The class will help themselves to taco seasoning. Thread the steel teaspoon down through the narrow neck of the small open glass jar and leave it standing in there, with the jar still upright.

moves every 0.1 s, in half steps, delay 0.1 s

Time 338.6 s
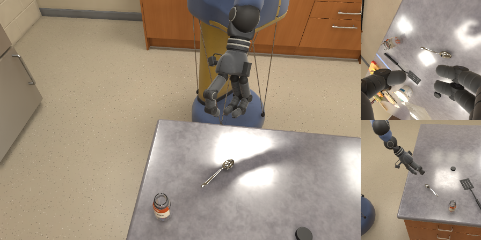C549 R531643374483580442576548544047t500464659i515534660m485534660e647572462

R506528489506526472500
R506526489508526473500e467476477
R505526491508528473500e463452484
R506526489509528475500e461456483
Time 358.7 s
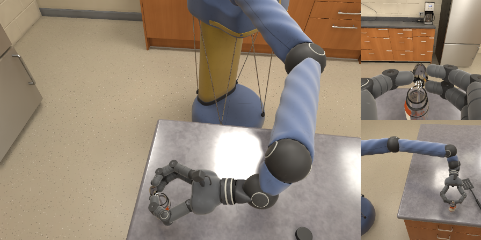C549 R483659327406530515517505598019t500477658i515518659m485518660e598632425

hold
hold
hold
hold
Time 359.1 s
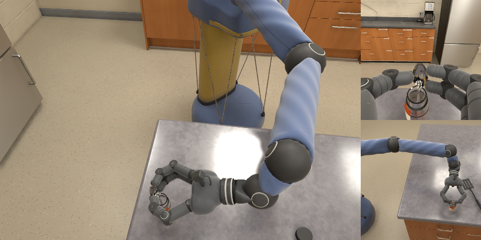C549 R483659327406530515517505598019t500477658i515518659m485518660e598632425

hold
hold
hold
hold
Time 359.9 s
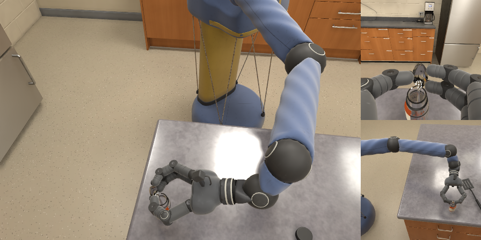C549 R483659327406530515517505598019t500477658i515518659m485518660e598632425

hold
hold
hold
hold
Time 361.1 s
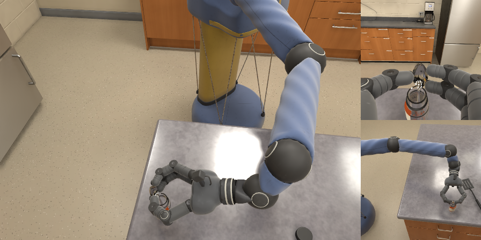C549 R483659327406530515517505598019t500477658i515518659m485518660e598632425

hold
hold
hold
hold
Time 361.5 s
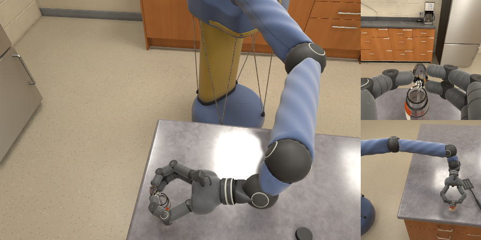C549 R483659327406530515517505598019t500477658i515518659m485518660e598632425

hold
hold
hold
hold
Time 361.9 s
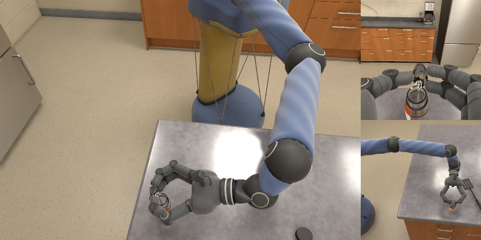C549 R483659327406530515517505598019t500477658i515518659m485518660e598632425

hold
R500498504
R500500504t500503498i500499500
Rt500501499
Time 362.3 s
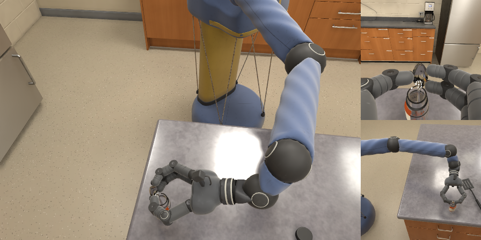C549 R483660327406530515517505598019t500477658i515518659m485518660e598632425

Rt500499500i500501500m500501500
Rt500497500i500502500m500502500
Rt500496500i500504500m500504500
Rt500495500i500507500m500507500
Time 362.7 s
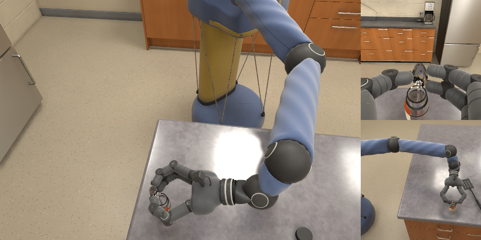C549 R483660327406530515517505598022t500475658i515519660m485519660e598632425

Rt500497500
Rt500499500i500504500m500504500
Rm500502500
hold
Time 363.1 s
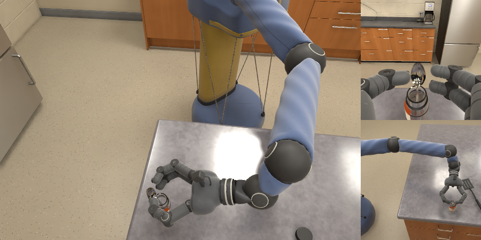C549 R483660327406530515517505598032t500471658i515526660m485526660e598632425

Rt500498500i500504500m500504500
R500488504t500493500i500508500m500508500
R500476504
R503460504
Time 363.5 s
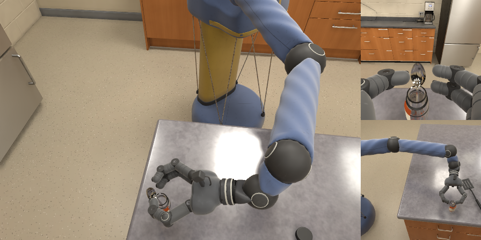C549 R483659327406530515517505598042t500467658i515531660m485531660e598632425

R505446503501500498500
R512428502500500496500e489456492
R520416502498500495500e490442492
R532416499498500492500e499418493
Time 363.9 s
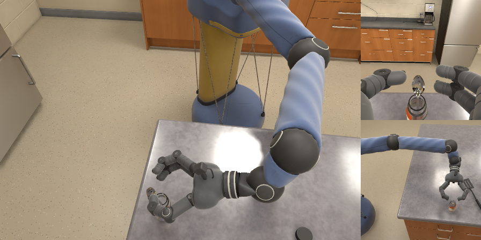C549 R485647327406532514516504599047t500464658i515534660m485534660e599624424

R542418498498500487500e504394497
R555430496497500485500e498392499
R562440495498500483500e492388502
R556456494497500485500e488400505
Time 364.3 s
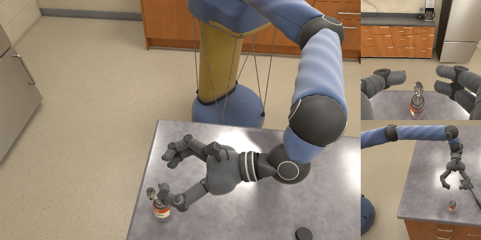C549 R495631325410541514517504599047t500464658i515534660m485534660e603602425

R542472498498500487500e485426503
R522486501e482460499
hold
hold
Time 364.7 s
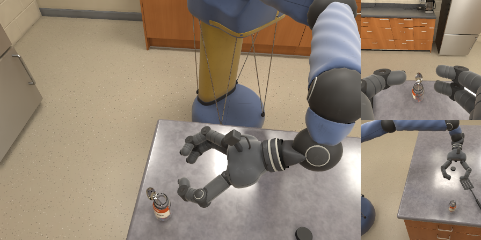C549 R503627324413547513517504598047t500464658i515534660m485534660e603592426

hold
hold
hold
R501496507
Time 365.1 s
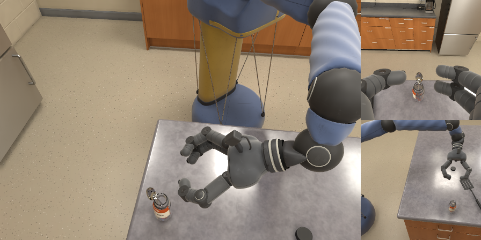C549 R503627324413547513517504598047t500464658i515534660m485534660e603592426

R498498508
hold
hold
hold
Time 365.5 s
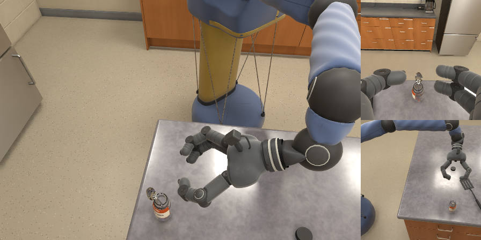C549 R502627324413547513517504598047t500464658i515534660m485534660e604593427

hold
hold
hold
hold
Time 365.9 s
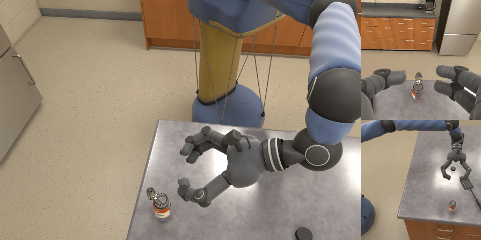C549 R502627325413547513517504598047t500464658i515534660m485534660e604593427

hold
hold
hold
hold
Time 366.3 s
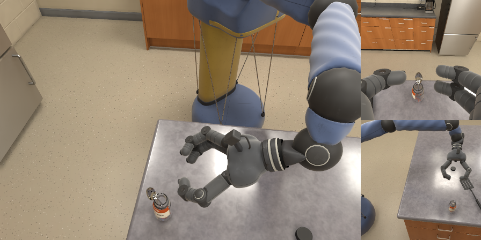C549 R502627325413547513517504598047t500464658i515534660m485534660e604593427

done
